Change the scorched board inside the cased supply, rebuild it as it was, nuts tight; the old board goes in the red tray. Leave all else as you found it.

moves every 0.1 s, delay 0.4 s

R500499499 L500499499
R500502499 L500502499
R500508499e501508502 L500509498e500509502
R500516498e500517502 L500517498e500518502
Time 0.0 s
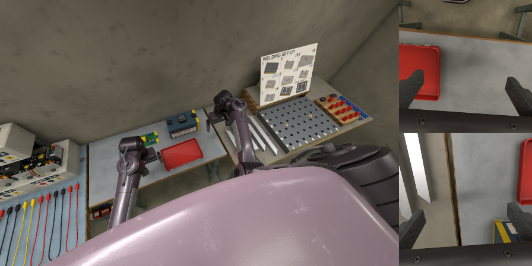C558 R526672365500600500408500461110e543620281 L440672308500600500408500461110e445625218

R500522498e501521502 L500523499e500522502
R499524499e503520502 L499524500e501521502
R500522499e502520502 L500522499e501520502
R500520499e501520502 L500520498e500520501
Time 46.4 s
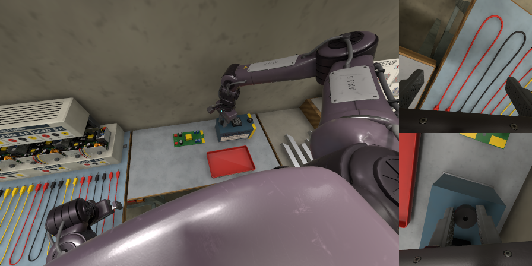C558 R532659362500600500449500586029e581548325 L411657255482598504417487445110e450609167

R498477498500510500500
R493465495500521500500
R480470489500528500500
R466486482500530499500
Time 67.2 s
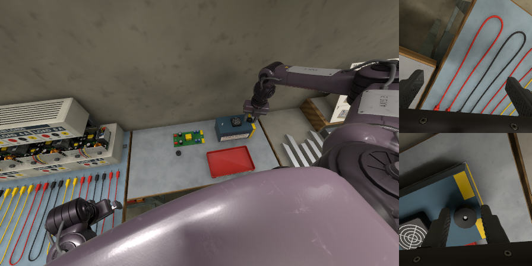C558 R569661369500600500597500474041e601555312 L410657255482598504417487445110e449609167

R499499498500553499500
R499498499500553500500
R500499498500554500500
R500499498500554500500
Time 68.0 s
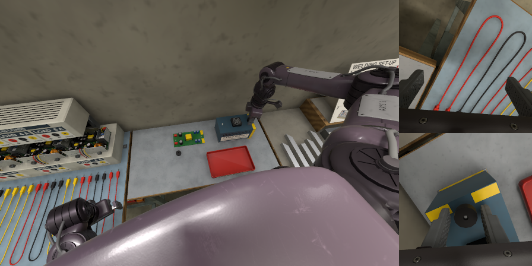C558 R569661368500600500470500404041e601559311 L411657255482598504417487445110e449609167

R500499498500553500500
R499498498501549500500
R499499499500530500500
R499499499500510500500
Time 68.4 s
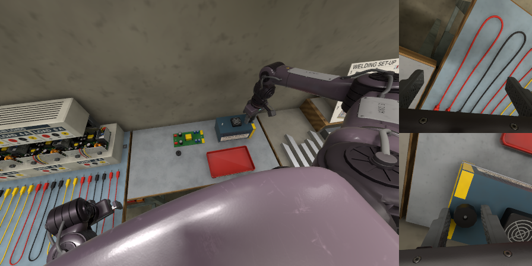C558 R569661369500600500410500455041e602561310 L410657255482598504417487445110e449609167

R499499499500502500500
hold
R500499498500500500481
hold
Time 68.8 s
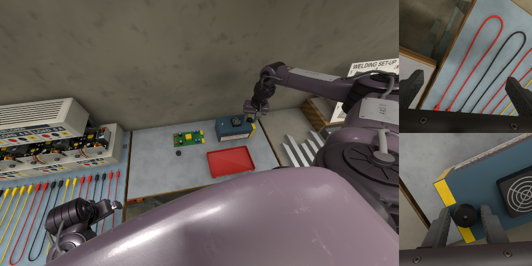C558 R569661369500600500402500520041e602561310 L410657255482598504417487445110e449609168

hold
hold
hold
hold
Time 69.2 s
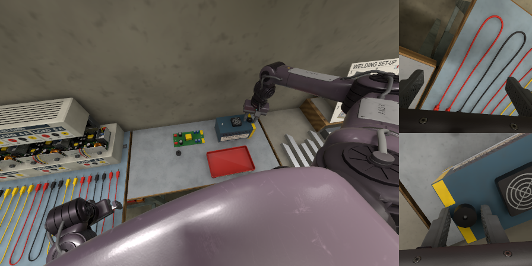C558 R569661368500600500402500522041e602561310 L410657255482598504417487445110e449609167

R499499499500496500500
R499499499500477500490
R499499499500458500500
R499499499500449500500
R499499499500447500500e497495504
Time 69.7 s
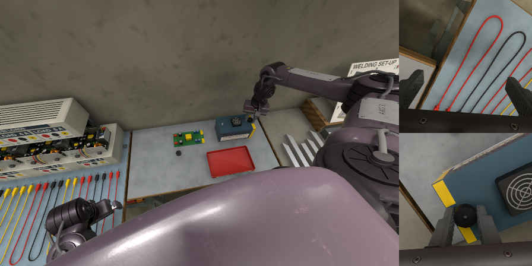C558 R569661368500600500402500522029e602561310 L411657255482598504417487445110e449609167

R500499499500447500500
R500499499500447500500
R500498499500447500500
R500498499500447500500
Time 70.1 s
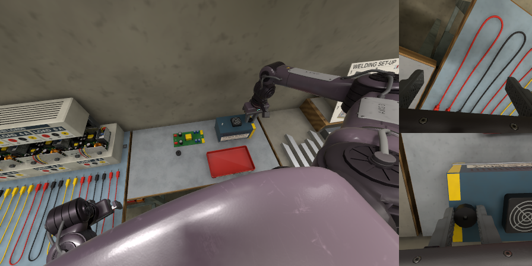C558 R569661369500600500405500469029e602561310 L410657255482598504417487445110e449609168

R500498499500447500500
R499498499500447500500
R499498499500447500500e497494504
R499498499500447500500
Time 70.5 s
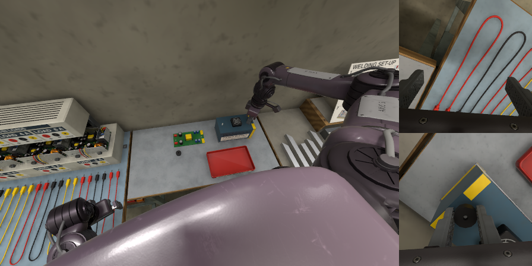C558 R569661369500600500456500410029e601559311 L411657255482598504417487445110e449609168

R500498499500447500500
R500498499500447500500
R500498499500447500500
R500498499500447500500
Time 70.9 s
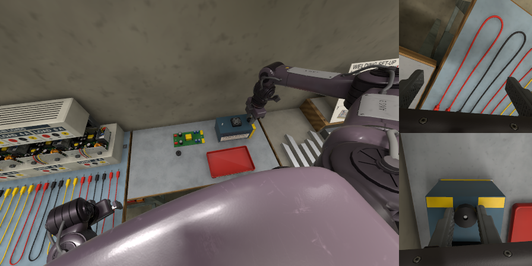C558 R569661368500600500534500406029e601558311 L410657255482598504417487445110e449609167

R499498499500447500500
R499498499500447500500e497493503
R499498499500447500500
R499498499500447500500
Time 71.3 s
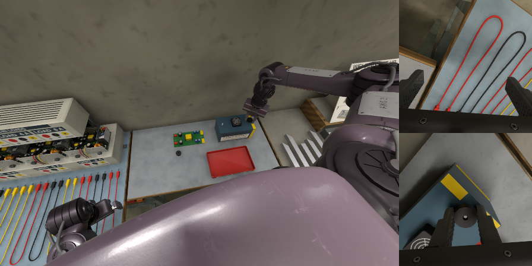C558 R569661368500600500591500459029e601556312 L410657255482598504417487445110e449609167

R499498499500447500500
R499498499500447500500
R499498499500447500500
R499498499500447500500e497494502
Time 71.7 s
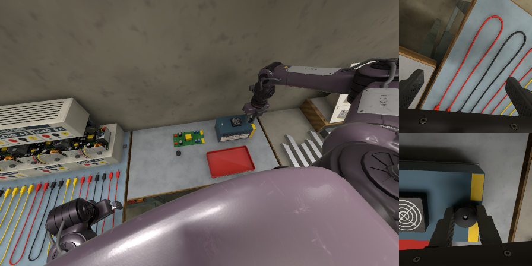C558 R569661368500600500593500537029e600554312 L410657255482598504417487445110e449609167

R499498499500447500500
R499498499500451500500
R499498499500469500500
hold
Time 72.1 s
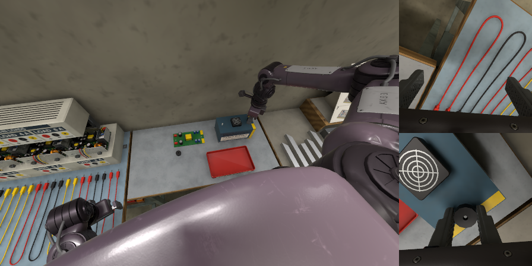C558 R569661368500600500538500593029e600553313 L410657255482598504417487445110e449609167

hold
hold
R499498499500500500511
hold
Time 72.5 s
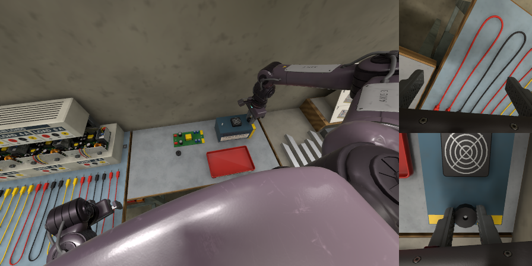C558 R569661368500600500473500596029e599551314 L410657255482598504417487445110e449609167

hold
hold
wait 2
R501500498500512500500
R501500498500534500500
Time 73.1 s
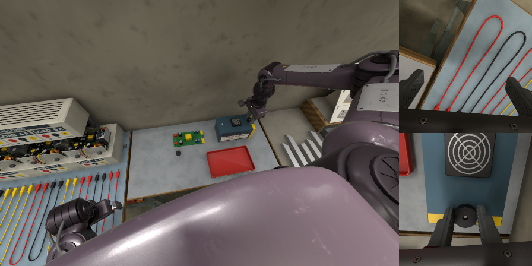C558 R568661369500600500471500596037e599551314 L410657255482598504417487445110e449609168

R500499498500548500500
R500498498500552500500e500501501
R500499498500553500500
R499499499501554500500
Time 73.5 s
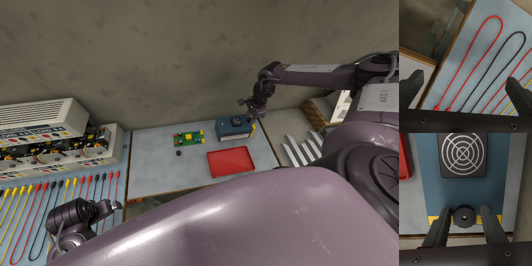C558 R569661369500600500485500599040e599551314 L411657255482598504417487445110e449609167

R500499499500553499500
R499499499500553500500
R499499499500553500500
R500499498500553500500
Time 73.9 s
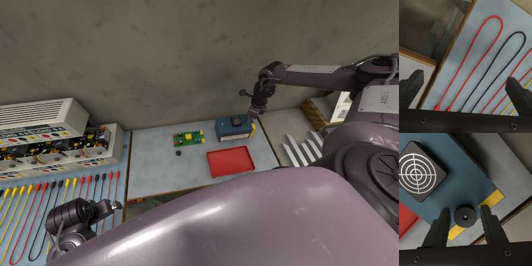C558 R569660368500600500560500580040e600552313 L411657255482598503417487445110e449609167

R500499498500553500500
R500499498500553500500e499501501
R499498499500553500500
R499498499500553500500
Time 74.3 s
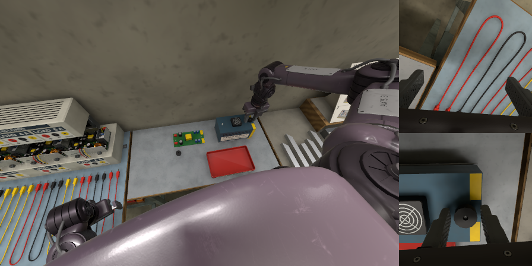C558 R569660369500600500599500512040e600555312 L411657255482598504417487445110e449609167

R500500499500553499500
R500499499500553499500
R499499498500553500500
R500499499501553500500
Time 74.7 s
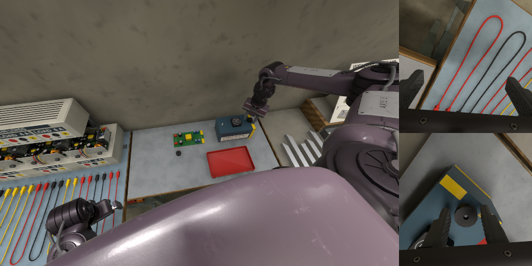C558 R568661368500600500578500437040e601556312 L410657255482598504417487445110e449609167

R500499499500553500500
R499499498500553500500e499501501
R499499498500553500500
R499498499500553500500
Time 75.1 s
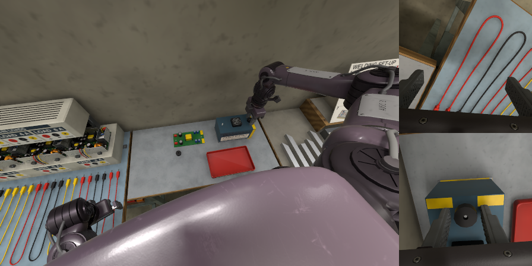C558 R569661368500600500508500400040e601558311 L411657255482598504417487445110e449609167

R500499499500553500500
R499499499500553500500
R499499499500553500500
R499499498500553500500e500501499
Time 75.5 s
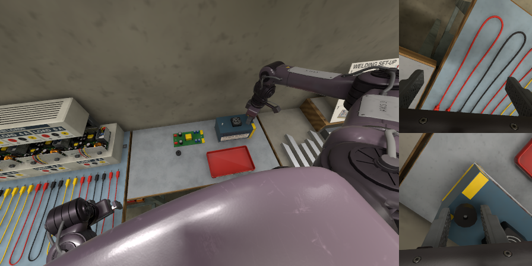C558 R569660368500600500434500425040e602559311 L411657255482598503417487445110e449609167

R500499498500541500500
R500498499500520500500
hold
hold
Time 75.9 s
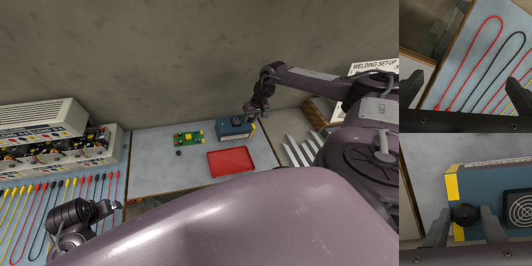C558 R569660369500600500400500496040e602561310 L410657255482598504417487445110e449609167

R499499499501500500481
hold
hold
hold
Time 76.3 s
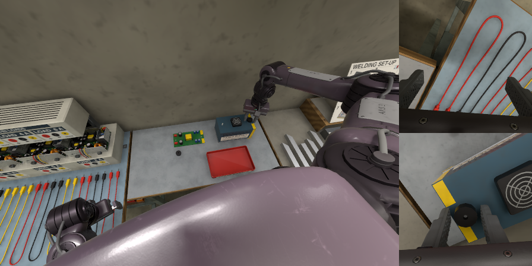C558 R569660368500600500403500523040e602561310 L410657255482598504417487445110e449609167

hold
hold
R499499498500496500500
R499499498500477500500
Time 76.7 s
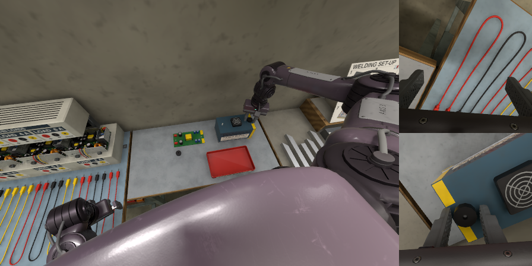C558 R569660369500600500403500524030e602561310 L410657255482598504417487445110e449609167

R499499498500457500490
R499499498500449500500
R500499498500447500500
R500499498500447500500e497494505
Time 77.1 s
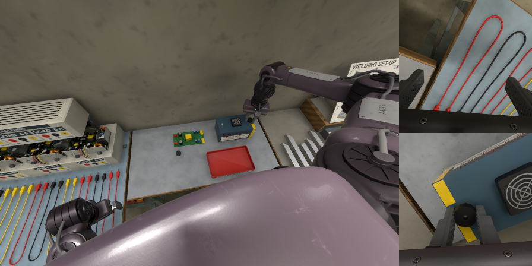C558 R569660368500600500401500517027e602561310 L410657255482598504417487445110e449609167

R500499498500447500500
R500499499500447499500
R500499499500447499500
R500499499500447499500
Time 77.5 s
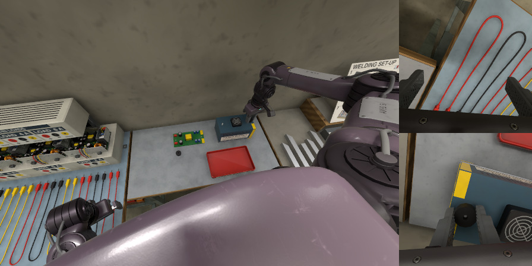C558 R569660368500600500418500443027e602560310 L410657255482598504417487445110e449609167

R500499499500447499500
R500499499500447499500
R500499499500447500500
R500499499500447500500
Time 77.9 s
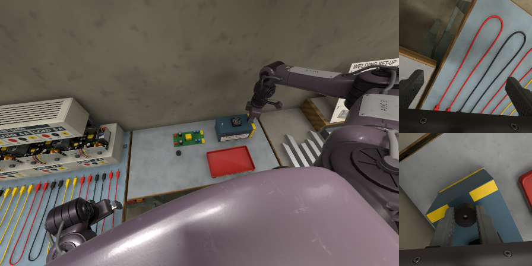C558 R569660368500600500483500401027e602558311 L411657255482598504417487445110e449609167

R500499499501446500500e498493503
R500499499500446500500
R500500499500447499500
R500500499501447500500
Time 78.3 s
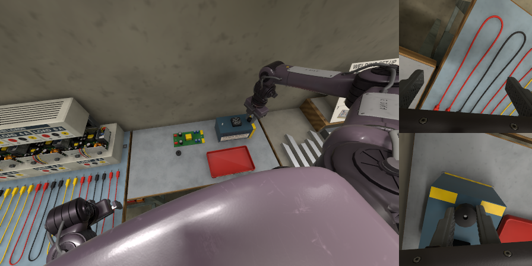C558 R569660368500600500559500420027e601557311 L411657255482598504417487445110e449609168

R500500499500447500500
R499500499500447500500
R499500499500447500500
R499500499500447500500
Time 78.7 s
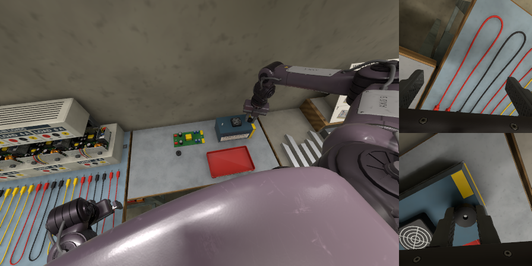C558 R569661369500600500599500488027e601556312 L411657255482598504417487445110e449609168

R499500499500447500500e497494503
R499500499500446500500
R499500499500446500500
R499500499500447500500
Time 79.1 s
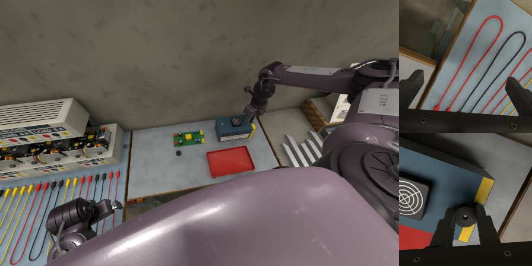C558 R569661369500600500578500563027e600554313 L411657255482598504417487445110e449609168

R499500499500450500500
R499500499500469500500
R499500499500489500500
hold
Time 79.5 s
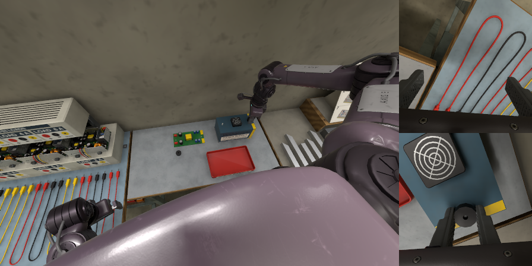C558 R569660369500600500508500600027e600552313 L411657255482598504417487445110e449609168

hold
R499500499500501500513
hold
hold
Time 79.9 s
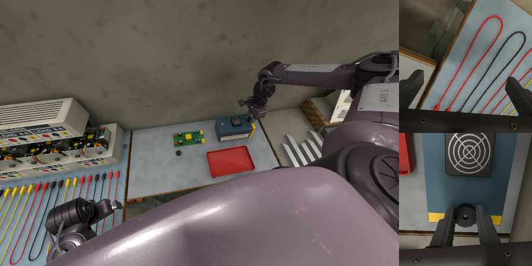C558 R569660369500600500471500596027e599551314 L411657255482598504417487445110e449609168

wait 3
R499499498500504500500
R499498498501522500500
R500498498501541500500e501501500
R500499498500550500500
